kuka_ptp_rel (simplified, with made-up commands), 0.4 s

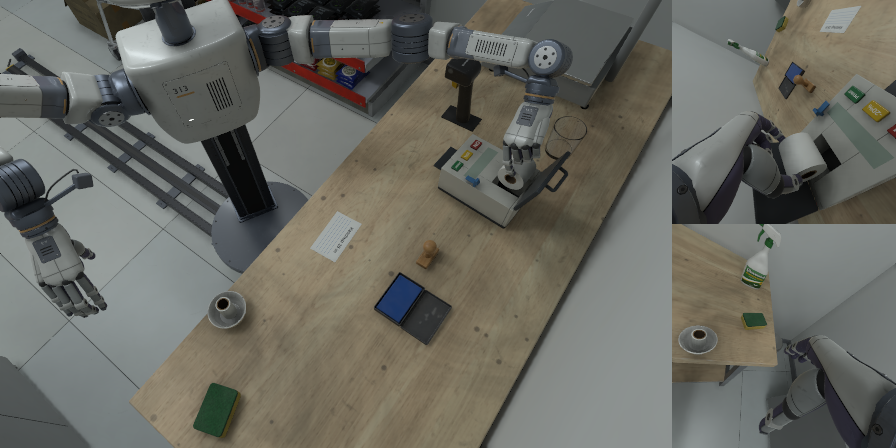R joints -15 129 24 108 105 -52 38, 534 -325 243, 0 0 -100, 100 0 0, 96, tips 15 -12 123, 21 106 124, 4 106 125, -13 107 122, -28 104 102. L joints 99 58 -80 31 115 -87 -96, 621 595 172, 31 14 -94, -42 91 -1, 34, tips 16 -12 125, 16 -79 126, 6 -45 63, -10 -43 56, -22 -42 51. Torso joints 655. Base. Camera 1048 24 1008, -48 14 -87, 40 91 -8

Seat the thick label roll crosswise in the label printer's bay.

R: PTP_REL {A1 -0.06, A2 0.01, A3 0.01, A4 -0.06, A5 0.01, A6 0.02, A7 -0.04}
L: PTP_REL {A1 -1.13, A2 0.63, A3 0.03, A4 1.53, A5 -0.24, A6 1.09, A7 0.74}
L: GRIP(19.4)
